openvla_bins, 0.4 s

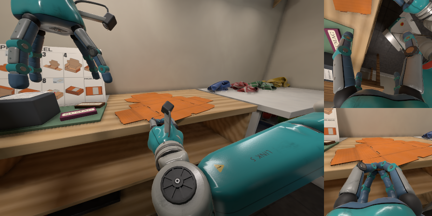R -4 48 335, -15 -32 94, 71 63 33, 1, tips 0 -7 121, 7 0 123, 0 8 123, -7 0 123. L -174 -59 205, 0 94 33, 100 3 -8, 126, tips 0 73 123, 73 0 123, 0 -73 123, -73 0 123. Base. Camera 160, 0 -94 -33

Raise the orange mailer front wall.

122 129 125 129 157 138 0 128 128 128 128 128 128 128 128 128 128 128 128 128 128 128 128 128 128 255 128 128 128 128 128 128 128 128 128 128 128 128 128 128 128
